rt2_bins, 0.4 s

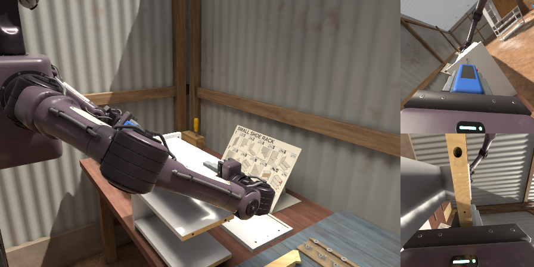R 490 -286 337, -1 100 0, 0 0 100, 16. L 446 173 342, 1 -100 -1, -71 0 -70, 42. Base. Camera 8 -940 711, 54 78 -31, 82 -57 1

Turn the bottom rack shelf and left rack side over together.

0 128 128 128 128 128 128 254 128 127 128 128 128 128 181 128 128 128
